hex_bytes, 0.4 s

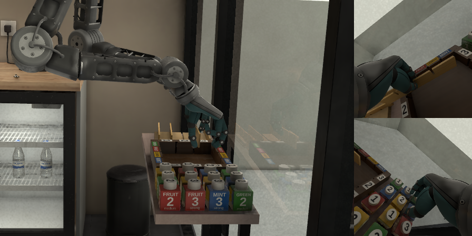R 94 417 1542, 0 100 0, 97 0 26, 42, tips 15 18 124, 24 75 125, 6 76 125, -10 40 66. L 85 471 1901, 2 100 -4, -100 2 -9, 0, tips 15 -39 124, 24 -53 126, 6 -54 125, -10 -42 56. Base. Camera 582, 1 22 97, 100 -4 0

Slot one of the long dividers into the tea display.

8008008008008008008ED800800800800800800800800800800800800AA27D686E8198257F0FFF800800800800800800800800800800800800800800800
